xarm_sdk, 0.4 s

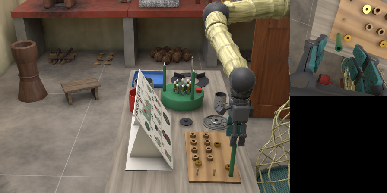R 644 394 192, 0 0 -100, -18 -98 0, 55. Camera 1159 1411 943, -16 -87 -47, -98 19 -2
arm.set_servo_cartesian([644.3, 394.4, 191.8, 179.9, -0.2, -10.4])
arm.set_gripper_position(419)

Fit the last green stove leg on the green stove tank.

arm.set_servo_cartesian([645.6, 394.1, 157.4, 180.0, -0.2, -10.4])
arm.set_gripper_position(302)
